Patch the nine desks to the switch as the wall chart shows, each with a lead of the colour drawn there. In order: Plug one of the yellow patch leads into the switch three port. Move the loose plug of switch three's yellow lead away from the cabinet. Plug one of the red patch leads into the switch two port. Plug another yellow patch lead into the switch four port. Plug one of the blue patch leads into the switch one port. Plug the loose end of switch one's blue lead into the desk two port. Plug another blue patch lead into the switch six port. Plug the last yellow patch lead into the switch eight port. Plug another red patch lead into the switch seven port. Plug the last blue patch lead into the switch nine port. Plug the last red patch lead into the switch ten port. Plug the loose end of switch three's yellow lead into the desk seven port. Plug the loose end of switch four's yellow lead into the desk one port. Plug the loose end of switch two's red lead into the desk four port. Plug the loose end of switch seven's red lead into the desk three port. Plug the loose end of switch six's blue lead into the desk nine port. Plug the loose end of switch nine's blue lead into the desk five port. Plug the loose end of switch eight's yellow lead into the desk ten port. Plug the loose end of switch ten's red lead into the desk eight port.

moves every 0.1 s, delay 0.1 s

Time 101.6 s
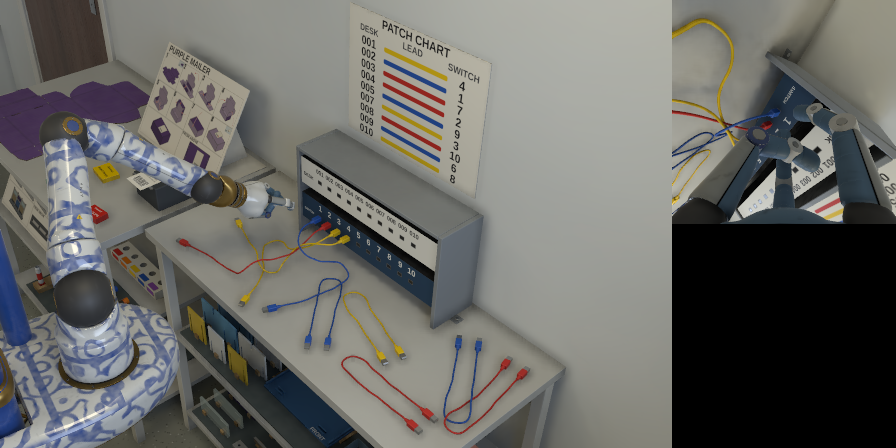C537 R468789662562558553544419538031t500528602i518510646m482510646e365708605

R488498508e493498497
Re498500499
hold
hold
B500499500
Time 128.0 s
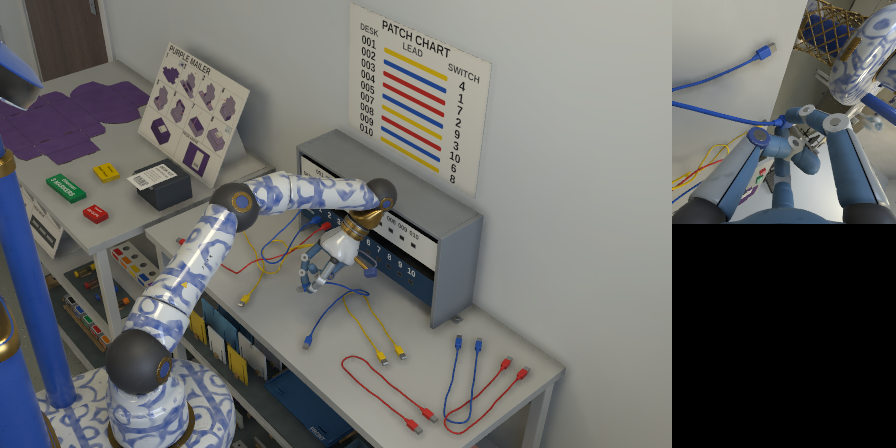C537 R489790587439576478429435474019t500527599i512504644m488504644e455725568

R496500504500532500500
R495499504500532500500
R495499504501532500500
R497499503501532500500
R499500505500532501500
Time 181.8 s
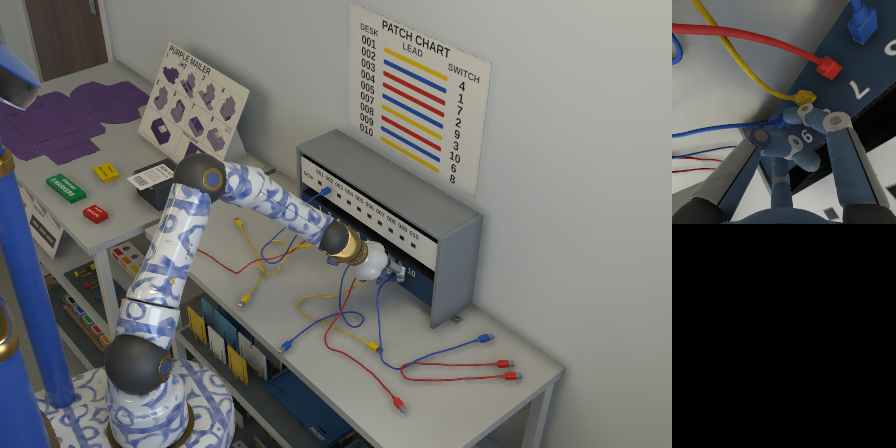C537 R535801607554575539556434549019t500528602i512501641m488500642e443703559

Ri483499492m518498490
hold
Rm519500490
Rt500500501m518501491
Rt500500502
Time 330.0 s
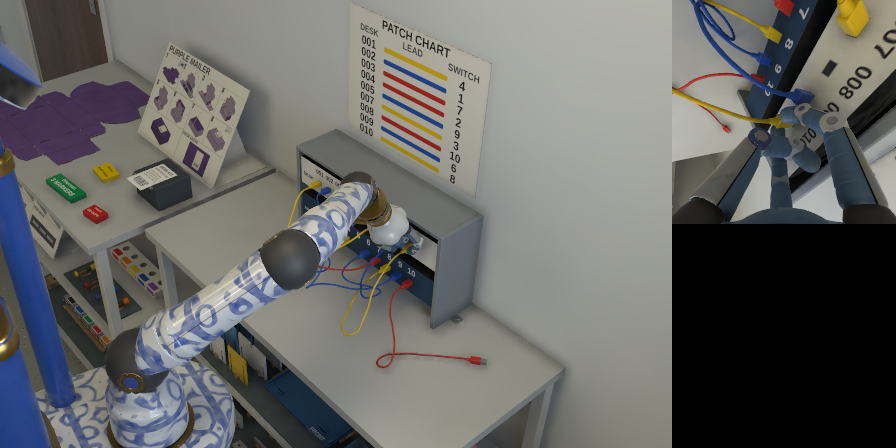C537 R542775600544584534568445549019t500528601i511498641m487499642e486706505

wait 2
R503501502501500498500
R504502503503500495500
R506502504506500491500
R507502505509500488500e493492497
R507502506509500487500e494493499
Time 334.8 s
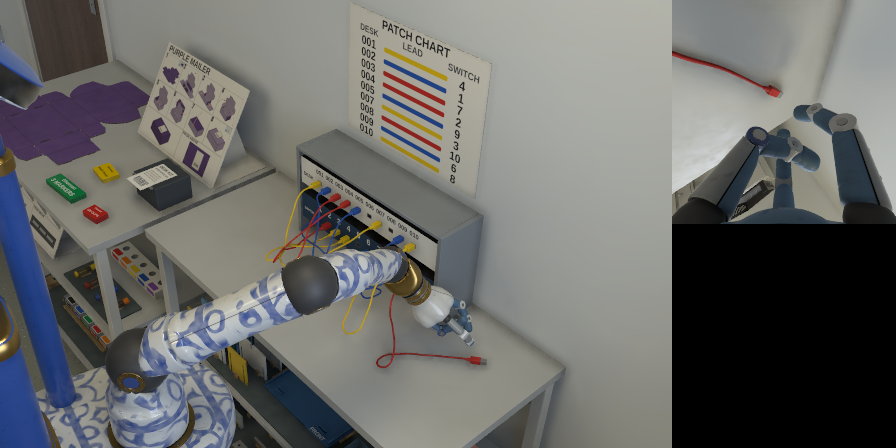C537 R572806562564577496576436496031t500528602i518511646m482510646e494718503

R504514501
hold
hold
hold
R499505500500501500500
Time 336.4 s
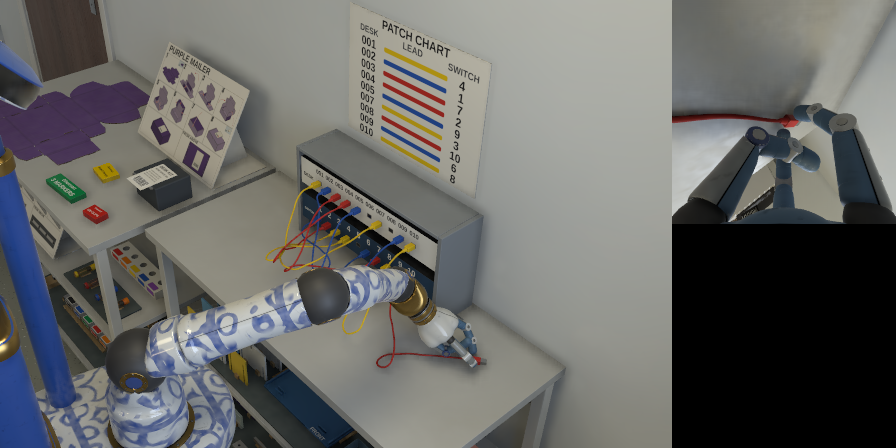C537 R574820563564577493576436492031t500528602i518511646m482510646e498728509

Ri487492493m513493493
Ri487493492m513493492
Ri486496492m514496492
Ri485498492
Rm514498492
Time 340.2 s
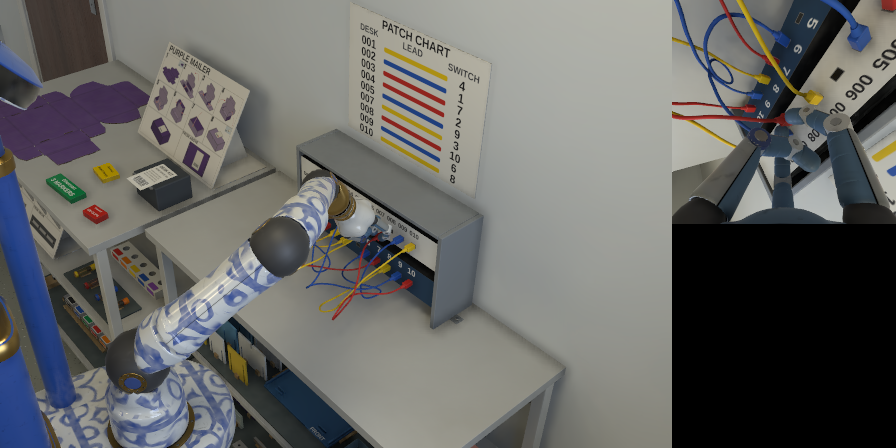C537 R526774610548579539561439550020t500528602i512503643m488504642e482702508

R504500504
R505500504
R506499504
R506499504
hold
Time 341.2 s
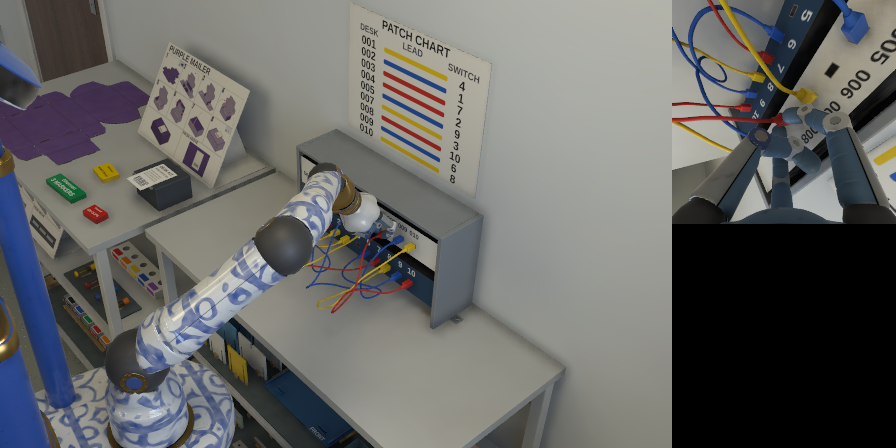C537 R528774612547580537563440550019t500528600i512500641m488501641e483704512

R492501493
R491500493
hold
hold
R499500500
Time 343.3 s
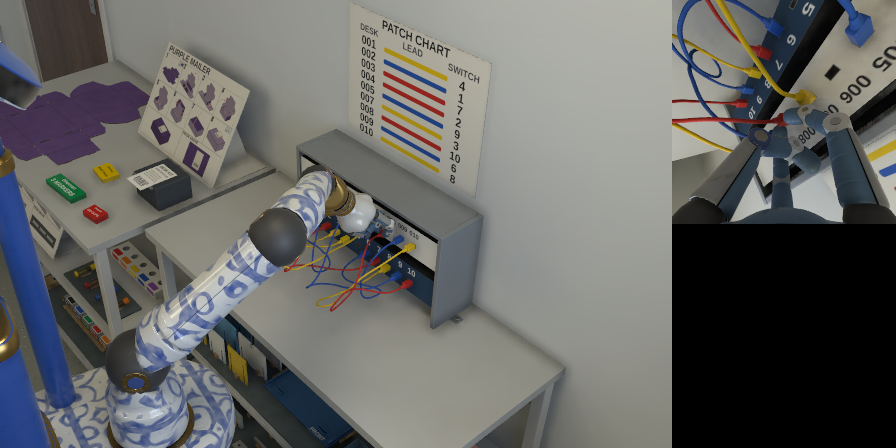C537 R528774613555576535557435550019t500528600i512501641m487502641e480702514

R503502499504496500500
R505502501503497499500
R506501503502498498500
R505501503
hold
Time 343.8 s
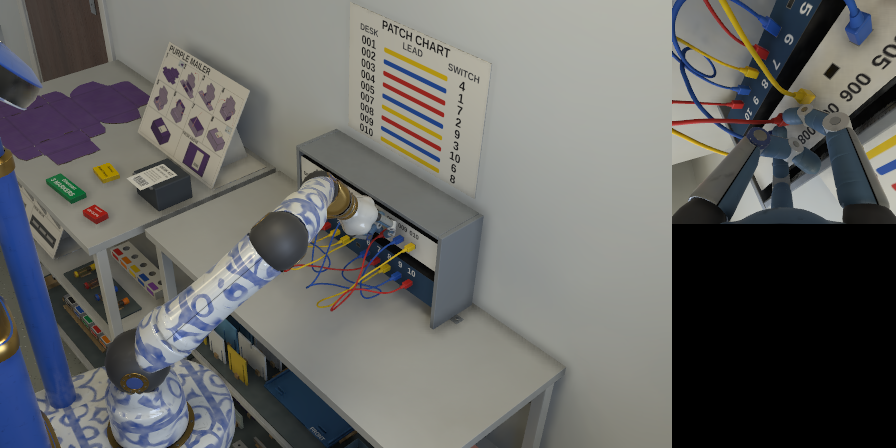C537 R529774613554573541554432550019t500528600i511500641m487501641e481702512

hold
hold
Ri489500500m511500500
Ri483499492m517499493
Ri483500492
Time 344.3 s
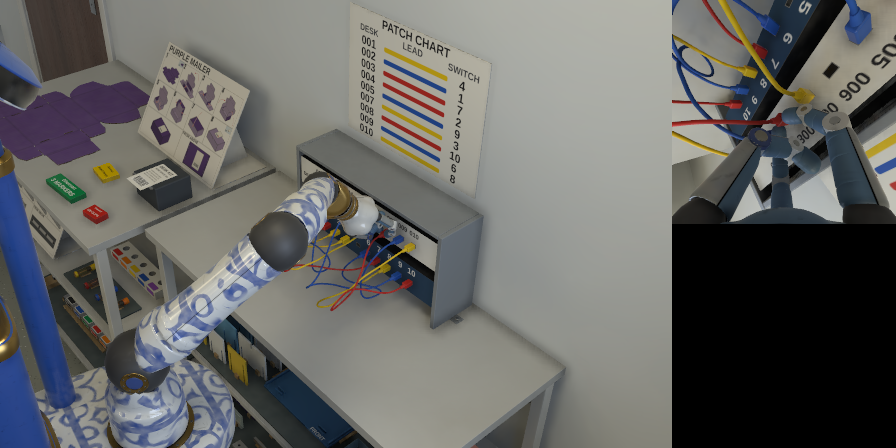C537 R530774613555573541554432550019t500528600i511499641m487500641e481702512

Rm518501491
Rt500500501i483502492
Rm517502492
Rt500500502
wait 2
R505502503502500499500
R507503505503500497500
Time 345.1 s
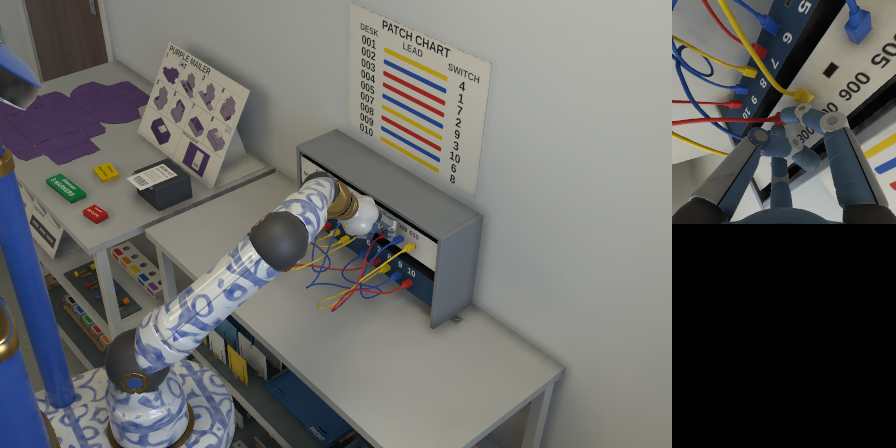C537 R530774614555573541554432549019t500528602i511498641m488499641e481702512

R509502507504500495500
R510502508505500494500
R511502509
R511501508
R510502507501500499500
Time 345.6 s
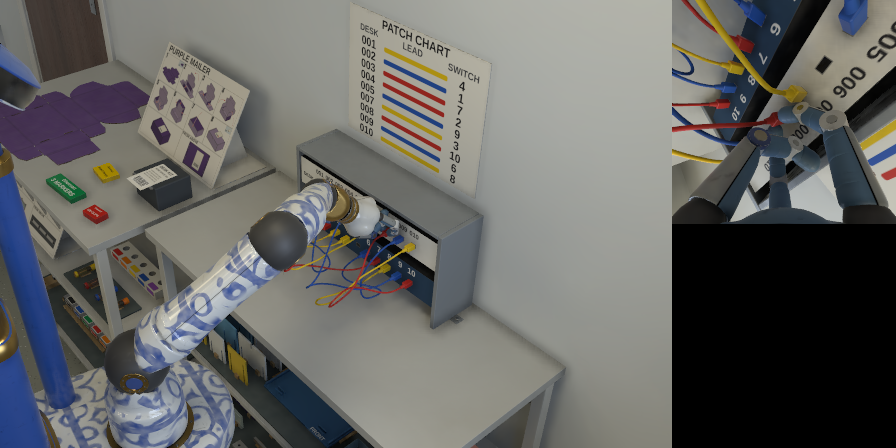C537 R532773616560566546549425545020t500528602i511495640m488495640e481702513

R506503504
R502504500e504503498
R498504497
R495505495
R494504495t500500498i482500491m517500492
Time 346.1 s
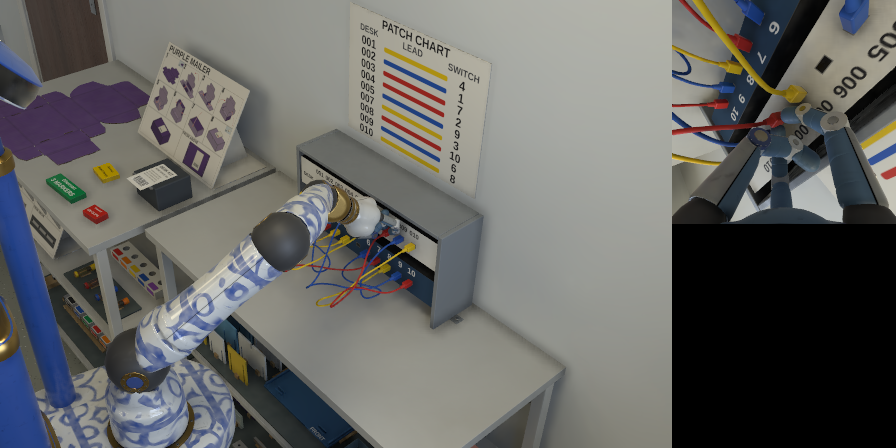C537 R532774616560565546548424544019t500528602i512499642m488500641e482702512

R496503496i483496490m517497490
Rm517494489
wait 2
Rt500500501i508505499m492505499
Rt500500502
Ri508504499m492504499
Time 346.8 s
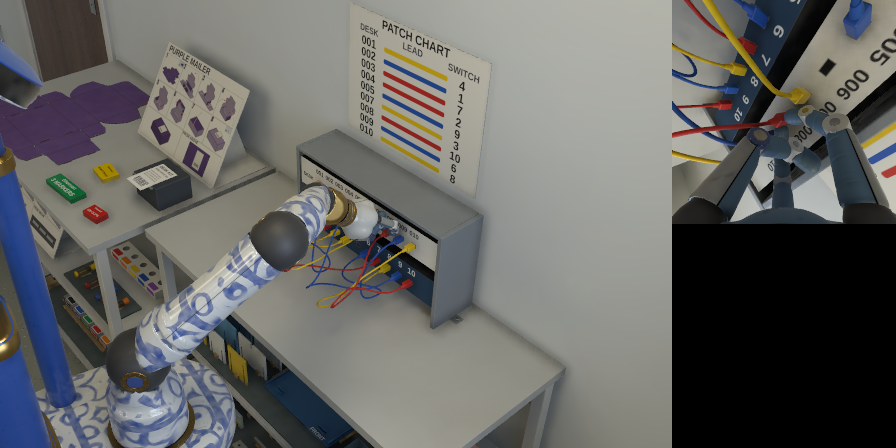C537 R531774615560565546548424544020t500528601i512504643m488504642e481701512

Ri510506500m491505500
Ri504504503m497503503
Rt500500499i499502504m502501504
Rt500500498i494499503m505500503
Ri493499502m504500502
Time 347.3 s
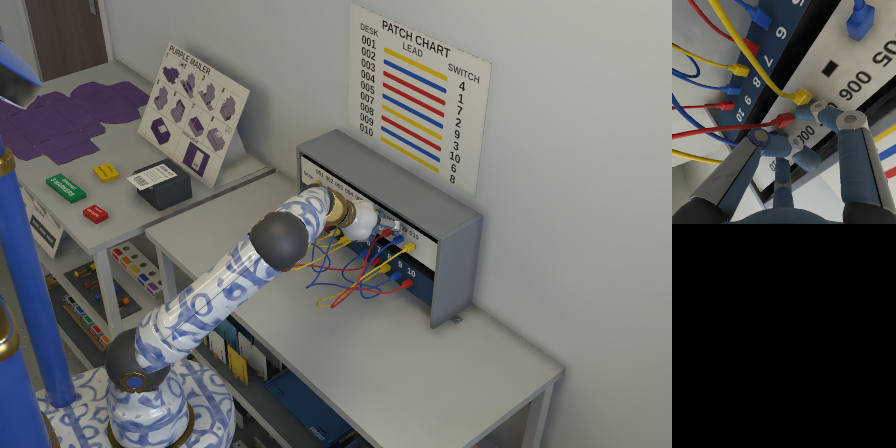C537 R531775614560565546548424544035t500528602i522510644m478510644e481701511

Ri492499502m504501503
Ri495501502m503501502
Rt500500501i499503502m502502503
Ri504504501m500504501
R500499500t500500502i509506500m497506500
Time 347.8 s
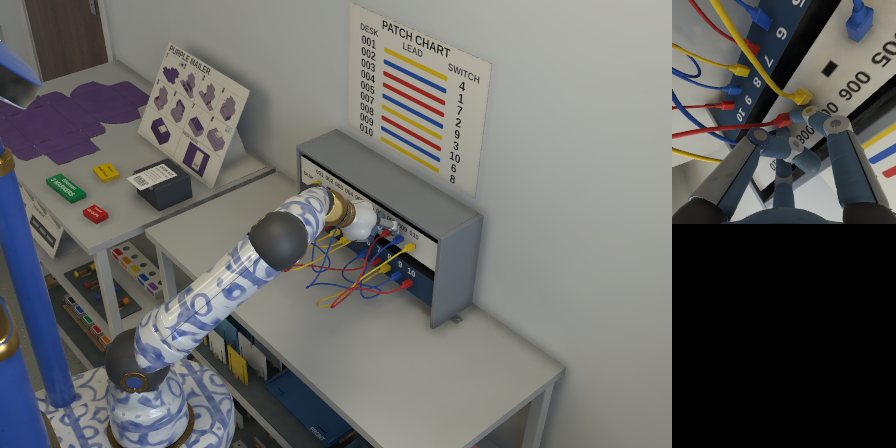C537 R531775614560565546548424544026t500528601i513509647m484509647e481701511

R496494497i508504498m495507499
R491486493i509503498m493507498
R484478488i504500499m495502499
R478474484i499499501m500497500e478478483
R479477484i496498502m503496501
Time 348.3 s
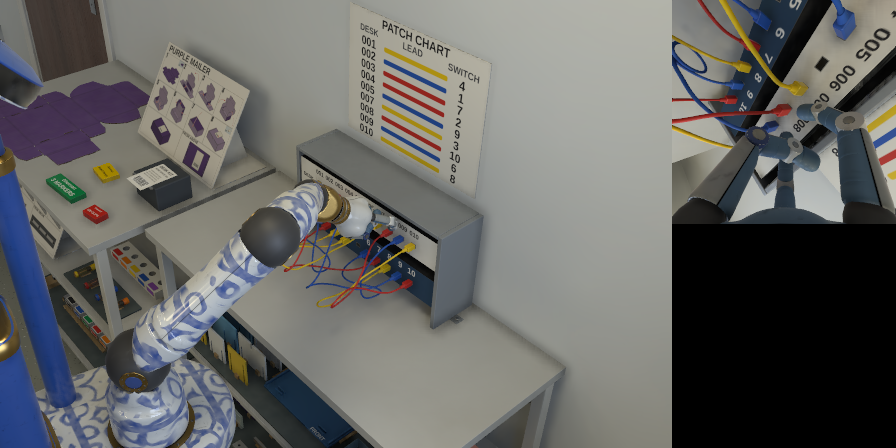C537 R527769611560565546548424544038t500528603i523512645m479515645e477696508

R489488491m503496501
hold
Ri498499500m501499500
R497497498i499500500
R489489491
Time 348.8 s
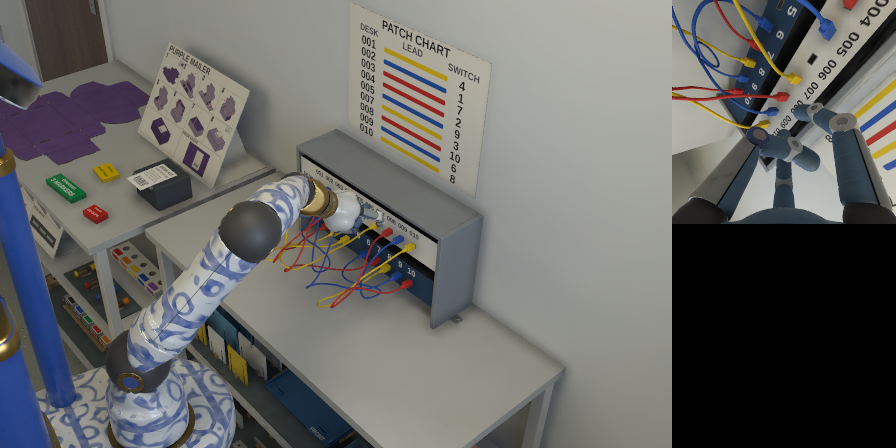C537 R522763607560565546548424544032t500528603i519510647m481511647e471691504

R481482484
R474476478e465478480
R471474476e459478477
R472477477e461482478
R476481480
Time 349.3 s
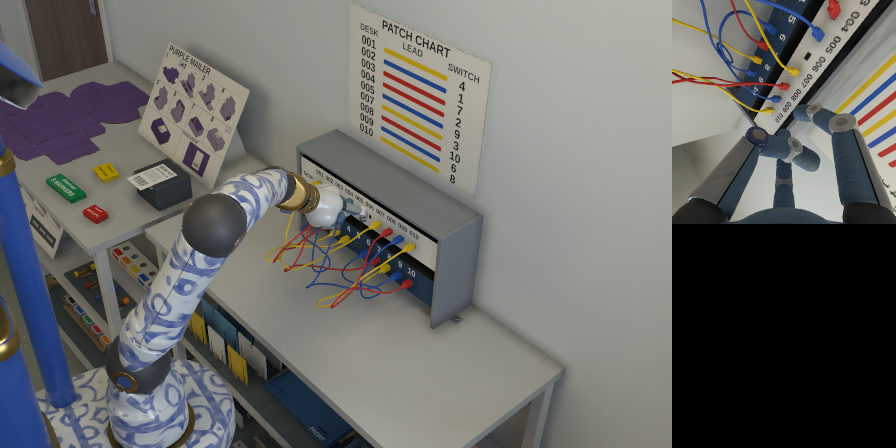C537 R511753598560565546548424544032t500528603i518511647m481511647e456682495

R482485485
R487489489
hold
R498498498
R500499500499500500500
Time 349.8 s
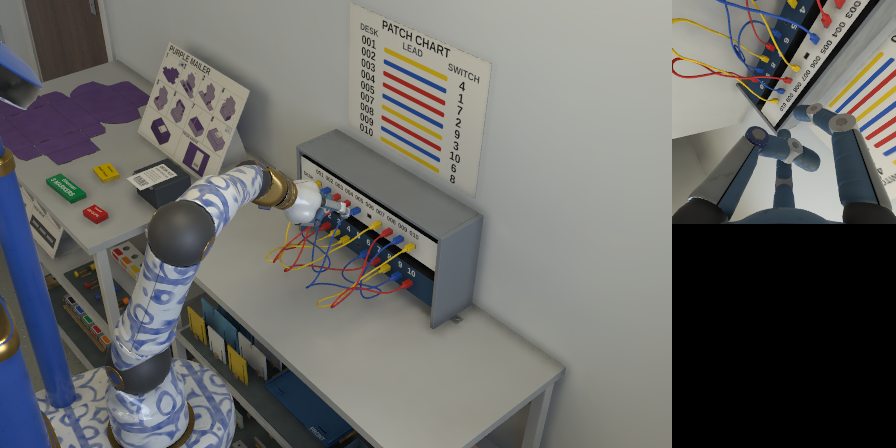C537 R502746591560565546548424544032t500528603i518511647m481511647e448679486

hold
hold
Rt500494514i510506500m489506500
Rt500482528i515509502m485509502
Rt500481528i519511504m481511504
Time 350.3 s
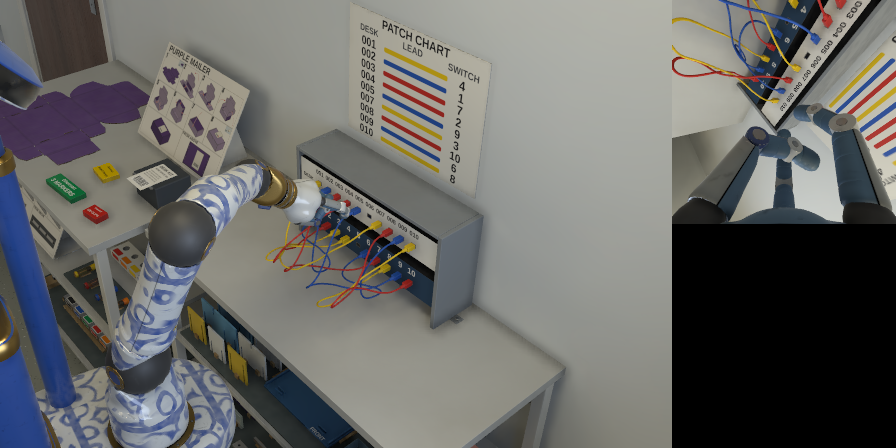C537 R502746591560565546548425545034t500528605i520511647m480512647e448679486

Rt500482518i519511502m481511502
Rt500477516i519511500m481511500
R500500500t500473516i520511499m481511499
Rt500469515i517510499m484509499
Rt500467511i512507499m488507499
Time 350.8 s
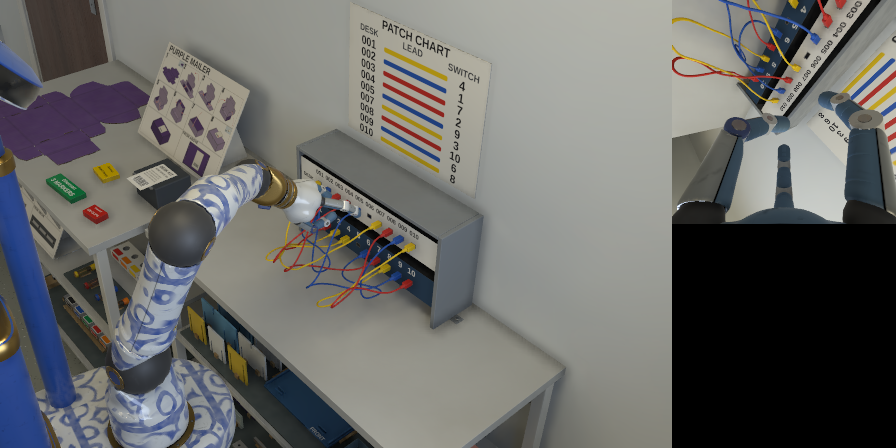C537 R502746591560565546548425545063t500494642i548528650m451528649e448679486

Rt500467506i510506499m491505499
Rt500468502i509505499m492505499
Rt500471498i508505499m493504499
Rt500471495i508504498m493504499
Rt500478495m494504498
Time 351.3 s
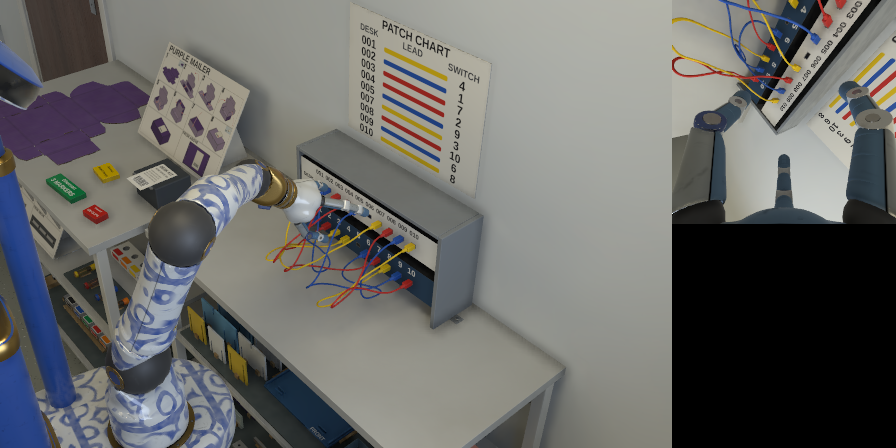C537 R502746591560565546548425545122t500444653i566538648m435537648e448679486

Rt500484496
Rt500490497m498501499
Rt500495498
hold
hold
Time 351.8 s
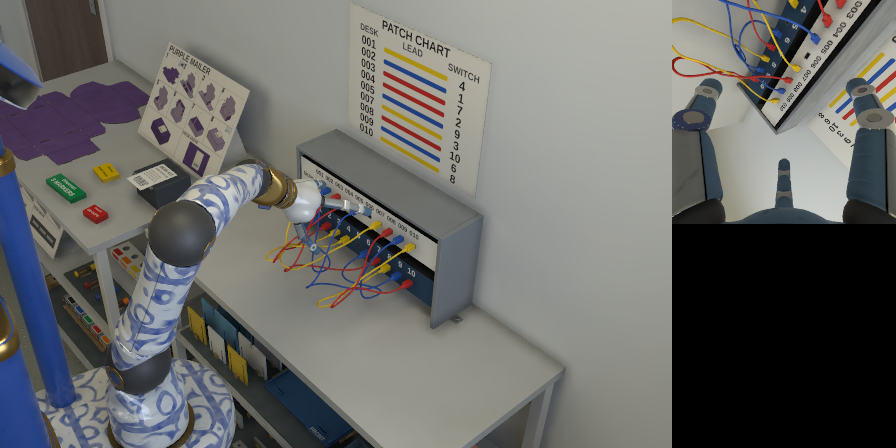C537 R502746591560565546548425545142t500418647i571540647m430541646e448679486

hold
hold
hold
hold
hold
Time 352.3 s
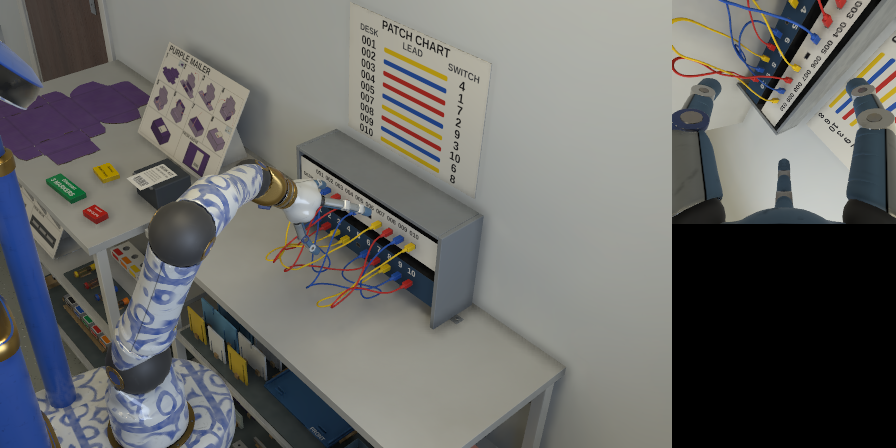C537 R502746591560565546548425545142t500418646i571540647m430541646e448679486

hold
hold
hold
hold
hold
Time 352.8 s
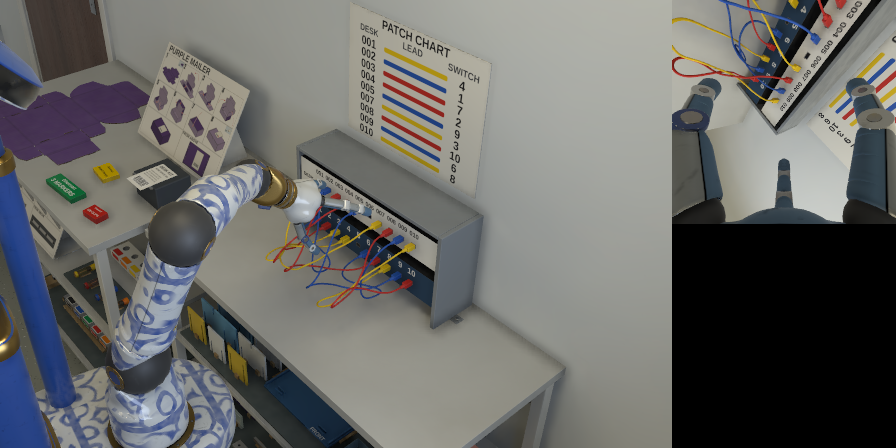C537 R502746591560565546548425545142t500418646i571540647m430541646e448679486

done
